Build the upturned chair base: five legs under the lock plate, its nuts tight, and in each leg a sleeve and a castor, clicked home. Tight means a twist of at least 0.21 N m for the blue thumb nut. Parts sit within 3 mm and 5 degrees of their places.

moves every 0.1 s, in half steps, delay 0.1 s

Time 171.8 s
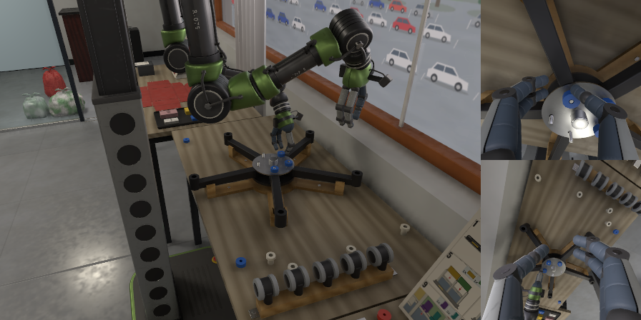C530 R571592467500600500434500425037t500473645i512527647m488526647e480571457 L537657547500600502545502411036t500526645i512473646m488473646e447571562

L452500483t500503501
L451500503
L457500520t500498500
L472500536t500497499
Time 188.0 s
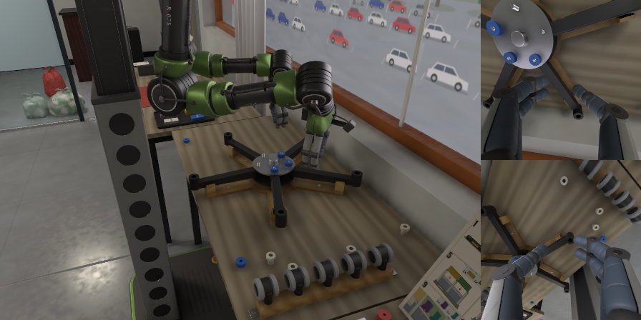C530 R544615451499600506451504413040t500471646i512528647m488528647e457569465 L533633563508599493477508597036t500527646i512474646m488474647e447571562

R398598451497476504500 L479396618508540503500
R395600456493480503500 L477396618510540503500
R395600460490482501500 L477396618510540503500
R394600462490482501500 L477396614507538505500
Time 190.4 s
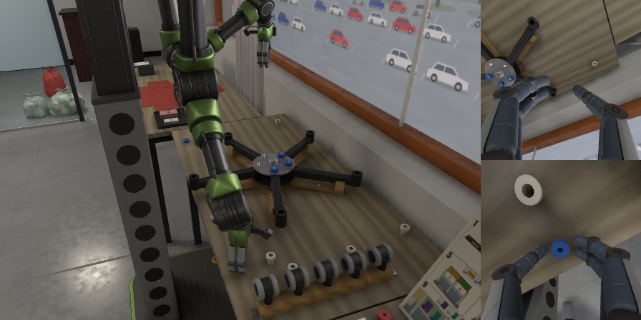C530 R496677428500600500478500403040t500471646i512528647m488528647e470569476 L524592610500600500530500595036t500527646i512474646m488474647e446571564

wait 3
Rt500504500i500496500m500495500
Rt500505500i500495500
Rt500505500i500495500m500495500
Rt500505500i500495500m500495500
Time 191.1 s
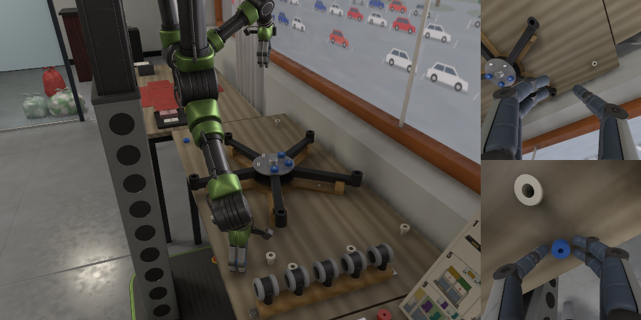C530 R496677428500600500478500403034t500474646i512525647m488525647e470569475 L524592610500600500530500595036t500527646i512474646m488474647e446571564

Rt500505500i500495500m500495500
Rt500505500i500495500m500495500
Rt500505500i500495500m500495500
Rt500501500i500495500m500499500
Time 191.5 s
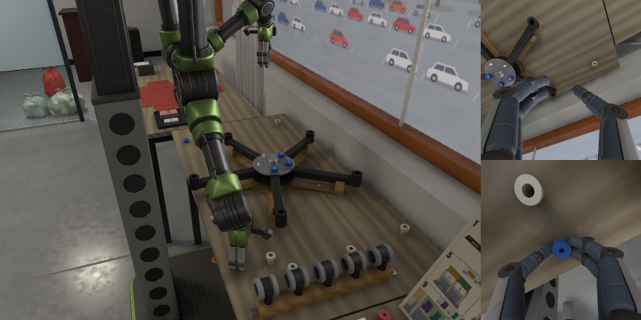C530 R496677428500600500478500403024t500479646i512520647m488520647e470569475 L524592610500600500530500595036t500527646i512474646m488474647e446571564

Ri500495500
Rt500504498i500498499m500496498
R498500500t500510497i500496498m500492498
Rt500512496i500495497m500492497
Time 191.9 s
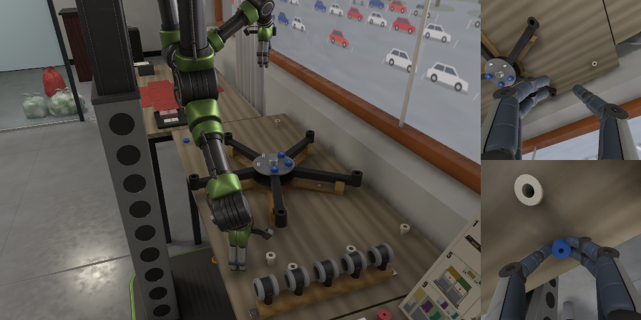C530 R496677428500600500478500403021t500480646i512516647m488519647e470569475 L524592610500600500530500595036t500527646i512474646m488474647e446571564

R498496500t500510497i500494498
R498480500m500491497
R498464500i500493498
R498452500t500510497
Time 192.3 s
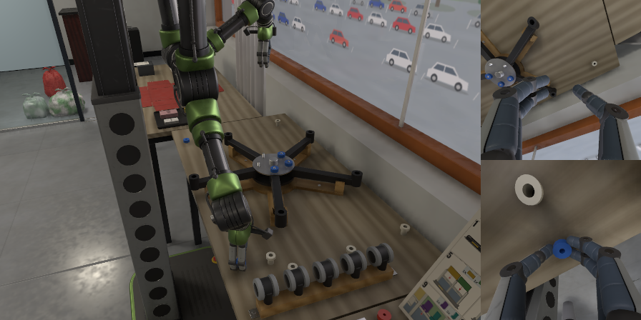C530 R496676428500600500478500403019t500482645i512517646m488519647e470569476 L524592610500600500530500595036t500527646i512474646m488474647e446571564

R498450500
R498462500m500490497
R498480500t500510496i500492497
hold
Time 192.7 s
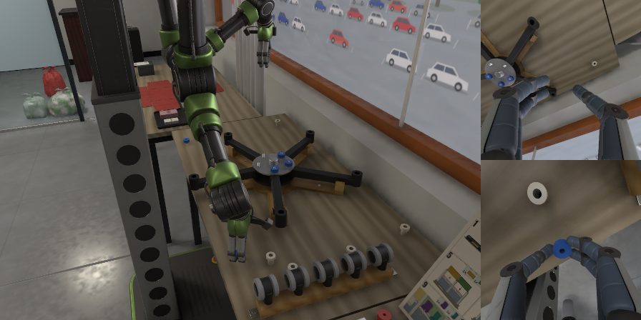C530 R496669428500600500478500403019t500482645i512517646m488519647e469568481 L524592610500600500530500595036t500527646i512474646m488474647e446571564

Rt500511496
Rm500489497
hold
R501500506502492500500i500491497
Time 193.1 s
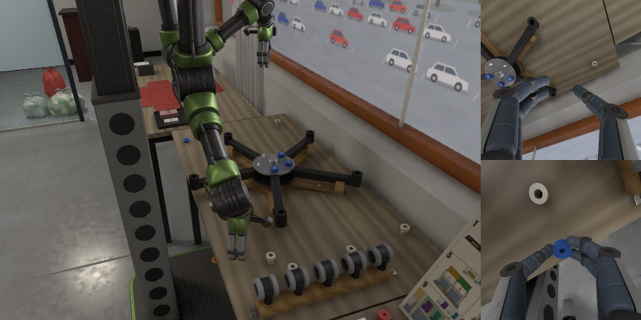C530 R496668428500600500478500403019t500482645i512517646m488519647e469568481 L524592610500600500530500595036t500527646i512474646m488474647e446571564

R503502521503476505500t500512496
R504506541505458509500m500488496
R505510561508438513500
R507512576512426514500
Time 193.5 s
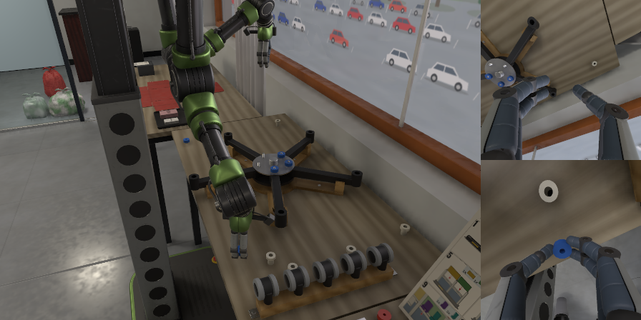C530 R496668431497600501489501401019t500482645i512517646m488519647e466568480 L524592610500600500530500595036t500527646i512474646m488474647e446571564

R506512582516420514500
R506512582519420511500
R504512581519420509500
R504508581519420505500
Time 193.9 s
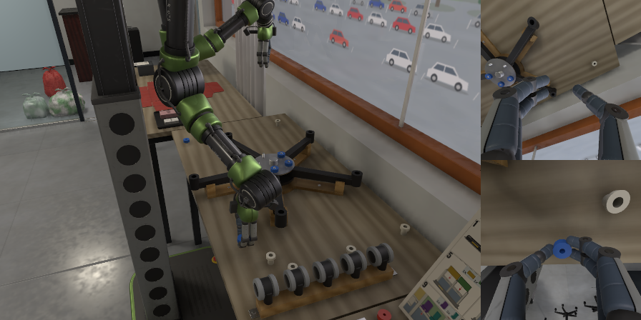C530 R497670445487599506534510406019t500482645i512517646m488519647e459568474 L524592610500600500530500595036t500527646i512474646m488474647e446571564

R504504583522418501500
R504498583523416497500
R504492581522416491500
R502488579520414485500
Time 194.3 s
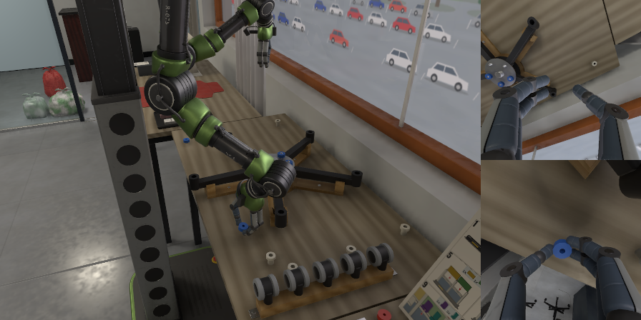C530 R498671459481598509574520436019t500482645i512517646m488519647e456569464 L524592610500600500530500595036t500527646i512474646m488474647e446571564

R502482579521412481500
R505478578519410479500
R507474576518410476500
R510470572516408476500
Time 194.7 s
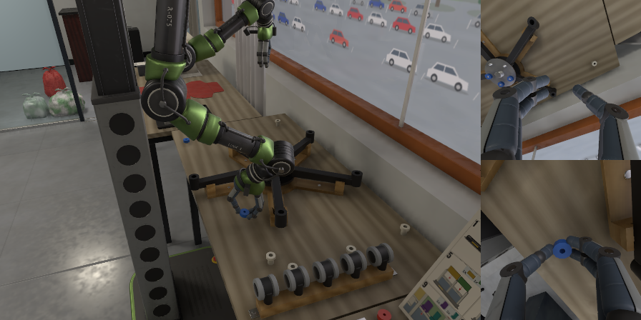C530 R499669473485598510597516484019t500482645i512517646m488519647e454569454 L524592610500600500530500595036t500527646i512474646m488474647e446571564

R512468569516406476500
R514466567513404478500
R514466567511404477500
R517466565511404479500
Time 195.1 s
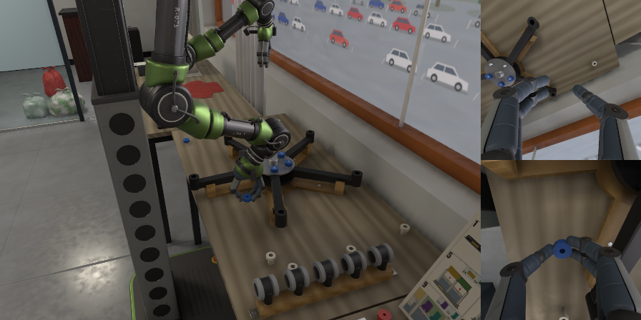C530 R501664485493599513592501540019t500482645i512517646m488519647e457569445 L524592610500600500530500595036t500527646i512474646m488474647e446571564

R517466563509404481500
R519464563507404481500
R521464566503404480500
R521464566501404482500
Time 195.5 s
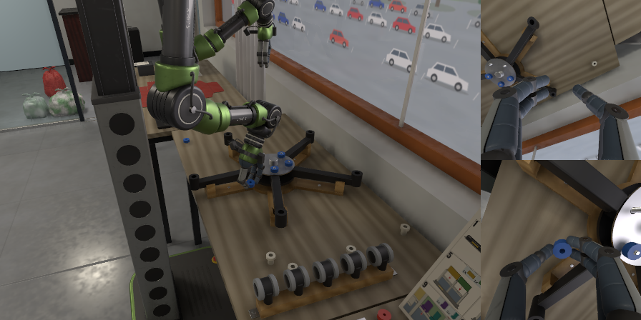C530 R505658497497599515554489584019t500482645i512517646m488519647e463569442 L524592610500600500530500595036t500527646i512474646m488474647e446571564

R520464568499404482500
R520466570498404484500
R520470570496404485500
R520472572494404485500
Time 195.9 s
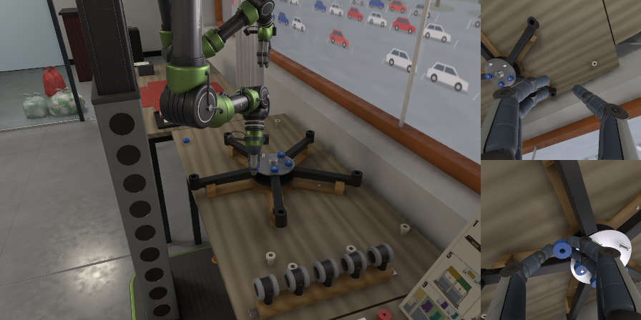C530 R509652509499599514497486599019t500482645i512517646m488519647e470570445 L524592610500600500530500595036t500527646i512474646m488474647e446571564

R520476572492402487500
R519480574492402489500
R519482574493402491500
R519488574493402493500
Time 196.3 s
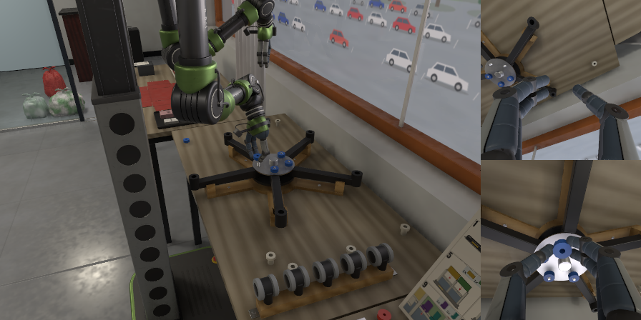C530 R512648521500600509442493581019t500482645i512517646m488519647e474571451 L524592610500600500530500595036t500527646i512474646m488474647e446571564

R522492572493402493500
R522500570493404493500
R521508566495408495500
R516518553496426497500
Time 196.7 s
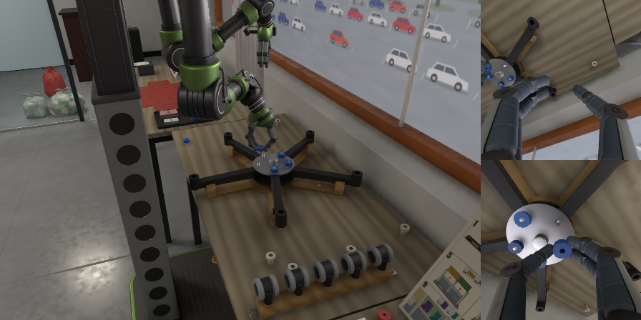C530 R516646534500600504406498535019t500482645i512517646m488519647e476571457 L524592610500600500530500595036t500527646i512474646m488474647e446571564

R509530532498454498500
R504530515500478498500
R499520504
R498508500
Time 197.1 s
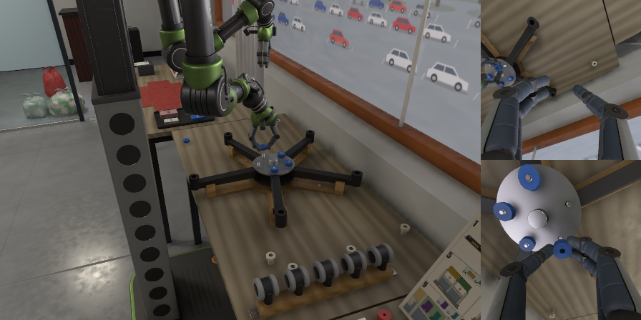C530 R518651541500600502400500502019t500482645i512517646m488519647e477571461 L524592610500600500530500595036t500527646i512474646m488474647e446571564

hold
hold
R500502498
R502506498
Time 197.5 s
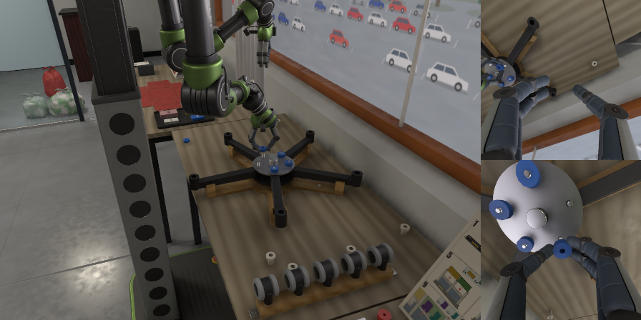C530 R518652542500600502400500501019t500482645i512517646m488519647e477571461 L524592610500600500530500595036t500527646i512474646m488474647e446571564

R504514499
R502522498
R500528498
R498528500
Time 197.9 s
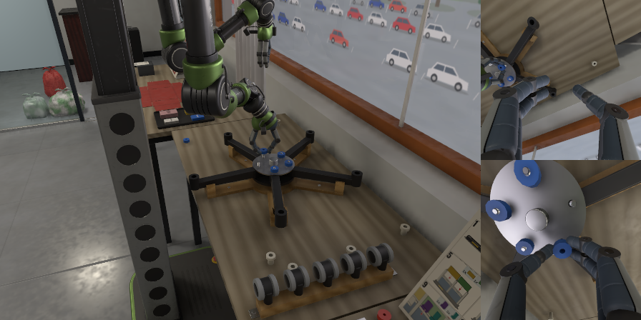C530 R519655542500600502400500501019t500482645i512517646m488519647e478571462 L524592610500600500530500595036t500527646i512474646m488474647e446571564

hold
hold
R498502498
hold
hold
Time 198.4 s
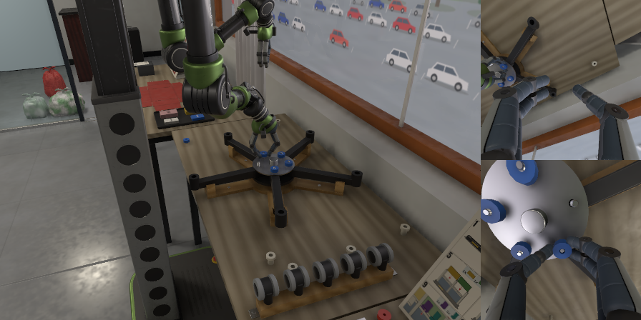C530 R519657542500600502400500501019t500482645i512517646m488519647e478571463 L524592610500600500530500595036t500527646i512474646m488474647e446571564

Rt500506498i500495498m500494498
Rt500499500i500499500m500499500
Rt500498500i500501500m500501500
Rt500497500i500503500m500503500
Rt500497500i500504500m500504500
Rt500493500i500509500m500507500
Rm500505500
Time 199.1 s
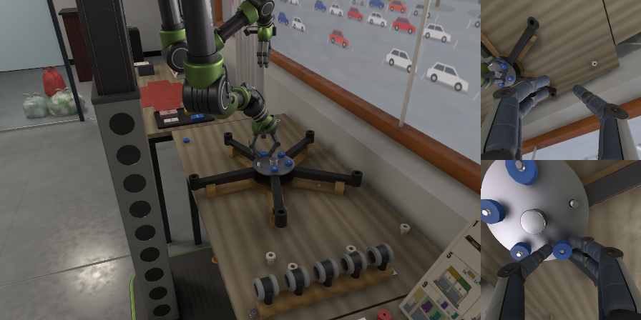C530 R519658542500600502400500501026t500478645i512520646m488523647e478571463 L524592610500600500530500595036t500527646i512474646m488474647e446571564

Rt500495500
hold
hold
R494498499
R484498500
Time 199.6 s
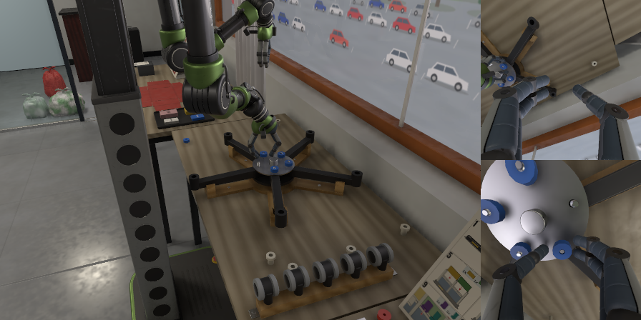C530 R519658542500600502400500501038t500472645i512527646m488527647e478571463 L524592610500600500530500595036t500527646i512474646m488474647e446571564

R477498493
R475498480
R472498472
R464500470
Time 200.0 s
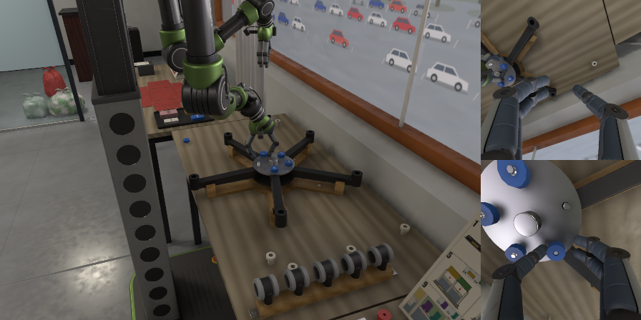C530 R516657541501600502400500501040t500471646i512527646m488527647e477571461 L524592610500600500530500595036t500527646i512474646m488474647e446571564

R454500483
R451500503t500505500
R458498526t500506499
R473498547t500506499
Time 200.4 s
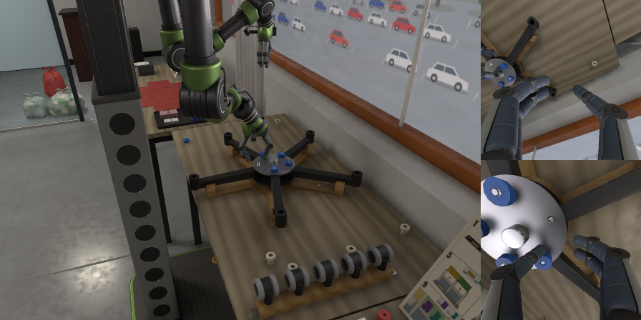C530 R510658537501600502400501501041t500469646i512527646m488527647e476571457 L524591610500600500530500595036t500527646i512474646m488474647e446571564

R496498554
R521498550
R538500532t500497501
R547500509t500494502
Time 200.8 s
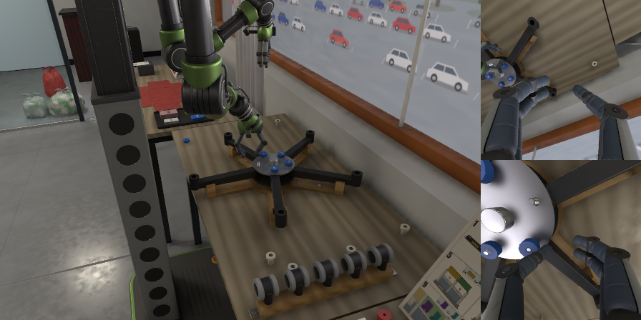C530 R507657545501600502400501501032t500478644i512527646m488527647e477571464 L524592610500600500530500595036t500527646i512474646m488474647e446571564

R544502486t500492502
R537502467t500491502
R521502455t500491501
R502502446t500494501
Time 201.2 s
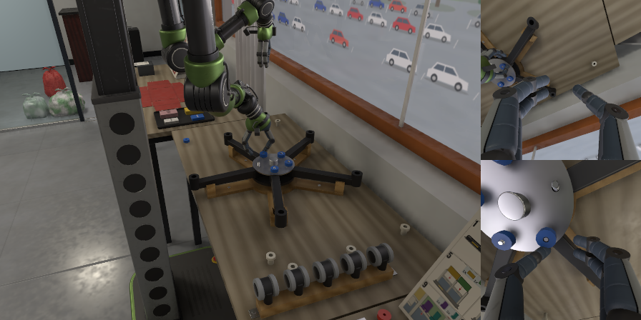C530 R515657546500600503400500500037t500474645i512527646m488527647e478571466 L524592610500600500530500595036t500527646i512474646m488474647e446571564

R485500453
R469500463t500501500
R458500482t500503499
R453500501t500505499
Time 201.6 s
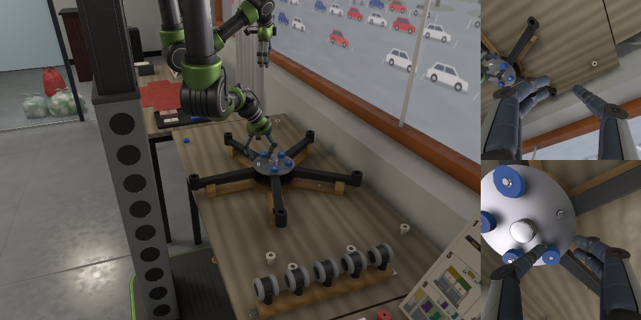C530 R514658538500600502400500501044t500466647i512527646m488527647e477571458 L524591610500600500530500595036t500527646i512474646m488474647e446571564

R458500522t500507499
R470500542t500508499
R492498555t500507499
R516498557t500502500
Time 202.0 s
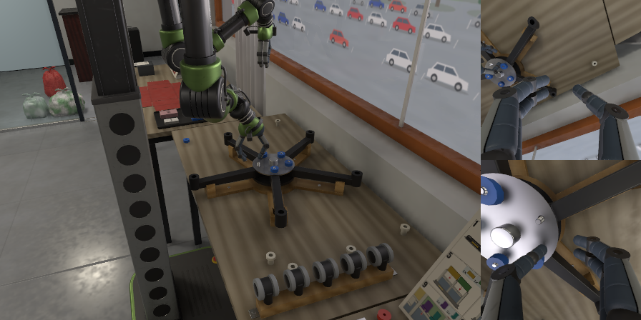C530 R507658539501600502400501502037t500473645i512527646m488527647e476571459 L524591609500600500530500595036t500527646i512474646m488474647e446571564

R537500538t500498501
R548500515t500495501
R548500491t500493502
R539502471t500491502
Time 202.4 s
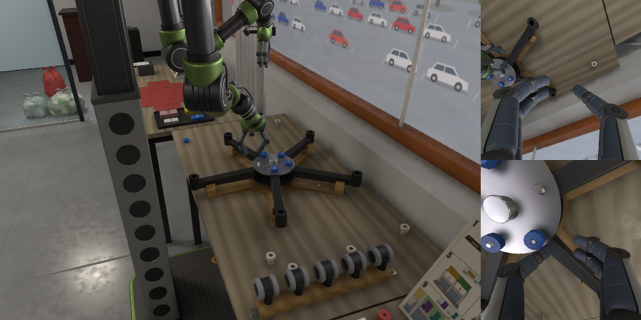C530 R510658547500600502400500501031t500479644i512527646m488527647e478571466 L524592610500600500530500595036t500527646i512474646m488474647e446571564

R525502457t500491502
R506502444t500493501
R487500450
R471500461t500501499
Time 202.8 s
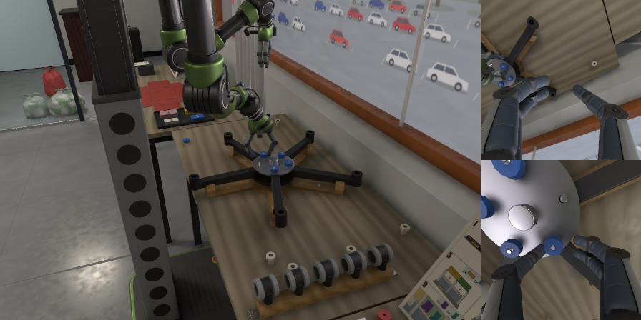C530 R516658542500600502400500500042t500468646i512527646m488527647e478571462 L524592610500600500530500595036t500527646i512474646m488474647e446571564

R459500480t500503499
R454500499t500504499
R457500520t500505499
R468498540t500506499
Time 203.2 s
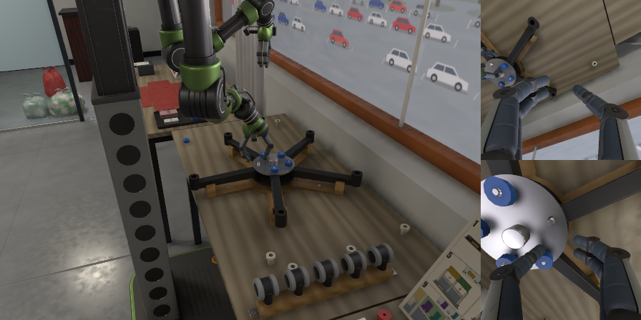C530 R510658537501600502400501501043t500467646i512527646m488527647e476571457 L524591610500600500530500595036t500527646i512474646m488474647e446571564

R490498553t500506499
R514498557t500502500
R534500541t500498501
R546500519t500495502
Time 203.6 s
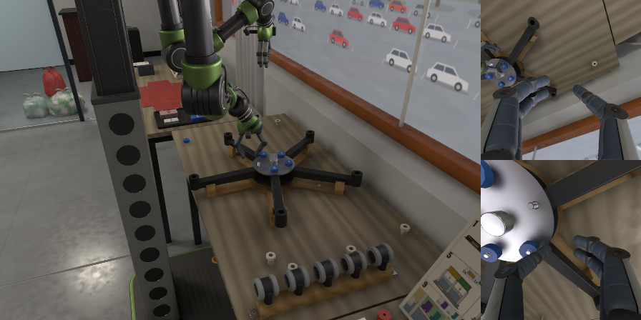C530 R507658544501600502400501501033t500478644i512527646m488527647e477571463 L524591610500600500530500595036t500527646i512474646m488474647e446571564

R547502495t500493502
R542502474t500491502
R528502460t500491502
R510502447t500493501
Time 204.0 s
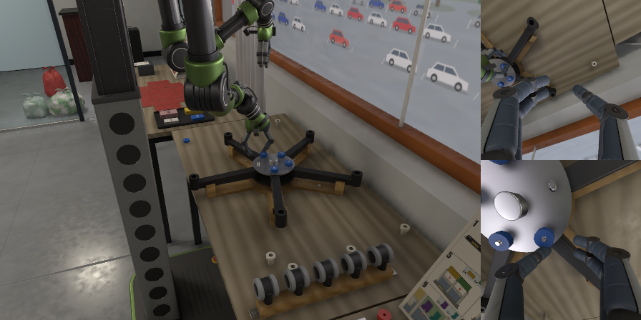C530 R514658547500600503400500500035t500475645i512527646m488527647e478571466 L524592611500600500530500595036t500527646i512474646m488474647e446571564

R491500450
R474500460
R461500476t500503500
R454500495t500504500
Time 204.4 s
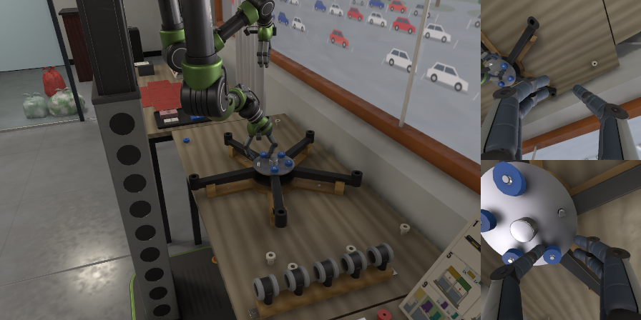C530 R514658538500600502400500501043t500467646i512527646m488527647e477571459 L524592610500600500530500595036t500527646i512474646m488474647e446571564

R455500516t500506499
R464500537t500507499
R484498552t500507499
R510498558t500504499
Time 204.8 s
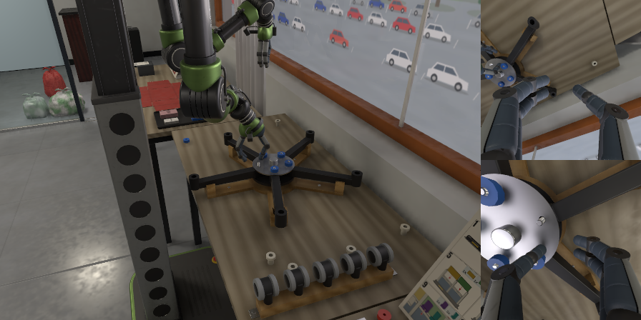C530 R507658538501600502400501502039t500471646i512527646m488527647e476571458 L524591609500600500530500595036t500527646i512474646m488474647e446571564

R532498545t500499500
R545500523t500496501
R545500509t500494501
R533500507t500492502
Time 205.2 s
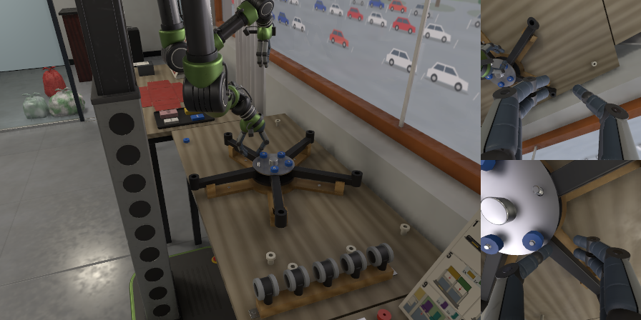C530 R510658547500600502400500501031t500479644i512527646m488527647e478571466 L524592610500600500530500595036t500527646i512474646m488474647e446571564

R527500494t500492502
R532496472500500500500t500494501
R530494462t500499500
R520496471t500501500
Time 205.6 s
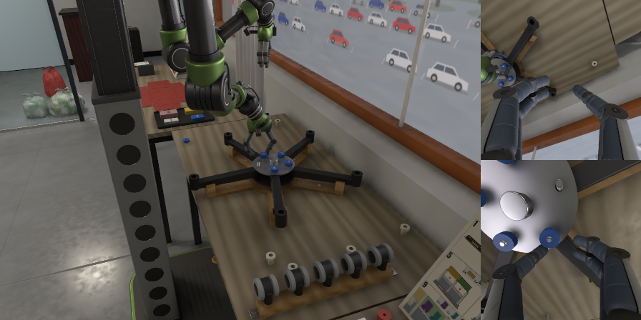C530 R516658546500600502400500501040t500471646i512527646m488527647e479571467 L524592610500600500530500595036t500527646i512474646m488474647e446571564

hold
hold
hold
hold
Rt500501500i500499501m500499500
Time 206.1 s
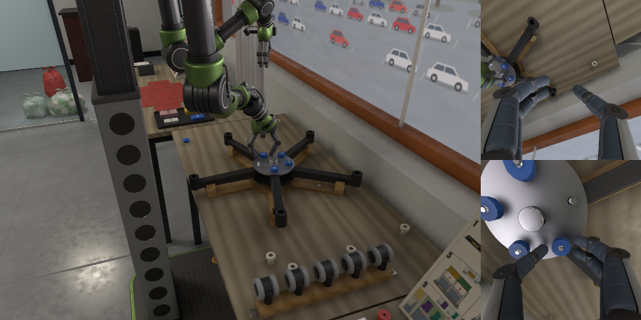C530 R519658543500600502400500501039t500471646i512527646m488527647e478571464 L524592610500600500530500595036t500527646i512474646m488474647e446571564

R498498498500496500500
R498494498500472500500i500499500
R498492498500446500500
R498488498500426500500
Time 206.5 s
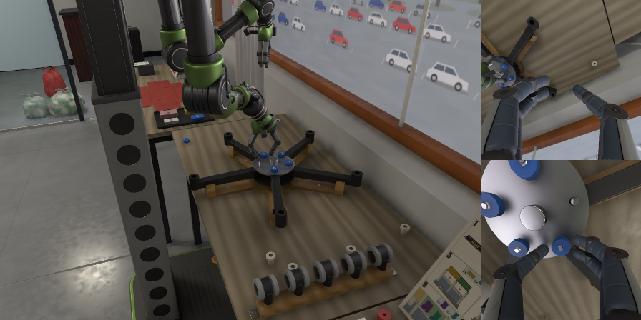C530 R518657543500600502400500492037t500472646i512526647m488526647e478571463 L524592610500600500530500595036t500527646i512474646m488474647e446571564

R498488498500418500500
R498494498500416498500
R498504498498416498500
R496510497498418498500
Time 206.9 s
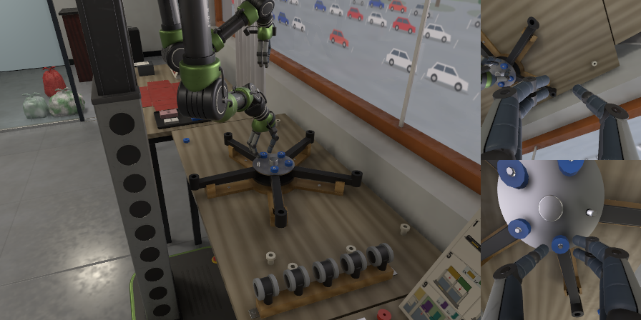C530 R518656542499600500416499446037t500472646i512526647m488526647e476571457 L524592610500600500530500595036t500527646i512474646m488474647e446571564

R498510498500422498500
R500508498502444498500
hold
hold
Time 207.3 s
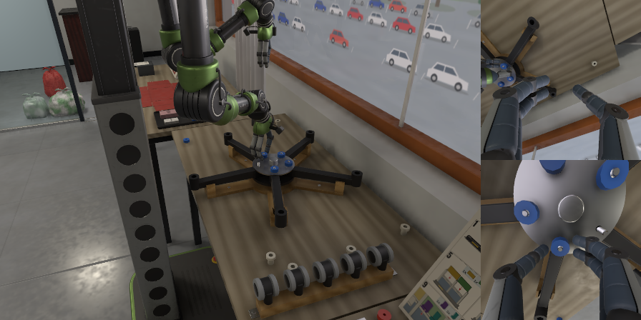C530 R518658542500600500444500417037t500472646i512526646m488526647e475571454 L524592610500600500530500595036t500527646i512474646m488474647e446571564

hold
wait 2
Rt500506500i500492500m500494500
Ri500490500
Rt500506500i500495500m500494500
